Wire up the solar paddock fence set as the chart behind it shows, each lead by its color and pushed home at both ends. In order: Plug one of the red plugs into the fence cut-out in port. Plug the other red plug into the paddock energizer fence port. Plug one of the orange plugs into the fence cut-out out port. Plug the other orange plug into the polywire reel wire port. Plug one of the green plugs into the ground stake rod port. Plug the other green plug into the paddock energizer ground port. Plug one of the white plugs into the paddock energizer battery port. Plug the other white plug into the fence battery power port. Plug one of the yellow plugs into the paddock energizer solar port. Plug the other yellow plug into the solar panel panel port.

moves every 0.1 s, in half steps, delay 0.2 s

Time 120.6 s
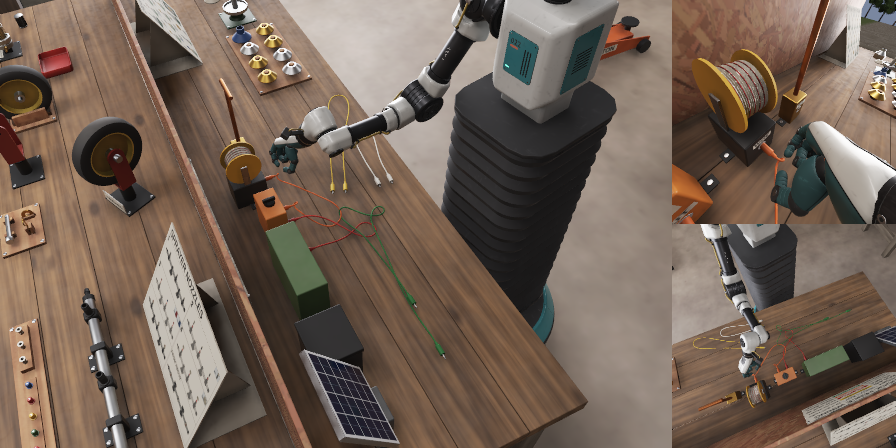C551 R447807559479591466427508567011t517529607i517565608m506544574r490541566l478539559e551770588

R518496494500474500500
hold
R503496499500496500500
hold
hold
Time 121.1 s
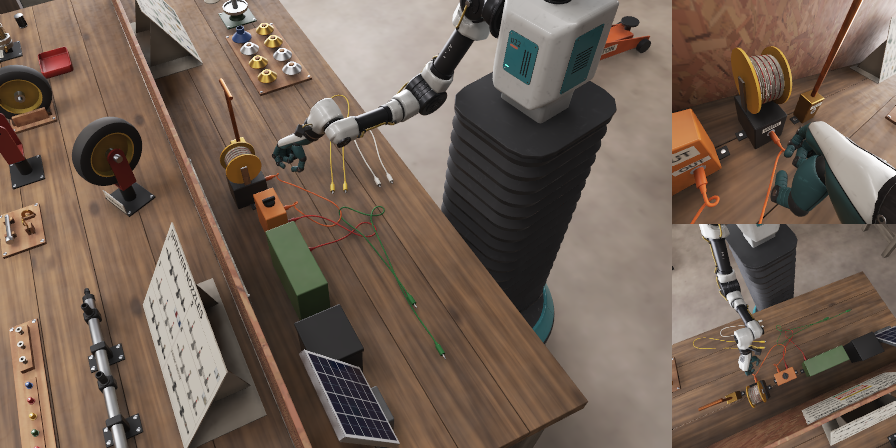C551 R451807558486592462415508551011t517529607i517565608m506544574r490541566l478539559e554771594

hold
R503496499 B498504506
B496511517
B492519531
B489526543
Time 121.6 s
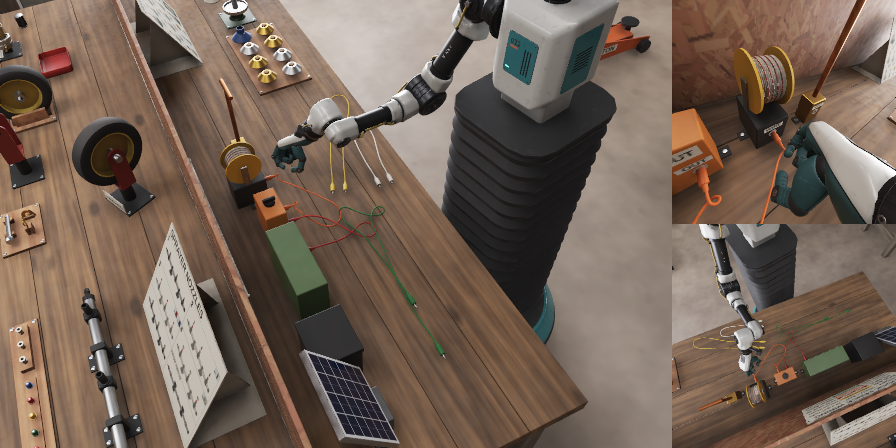C551 R452808554487592462414509549011t517529607i517565608m506544574r490541566l478539559e554771592

B486532555
B483538564
B480542572
B479545577
B478547580
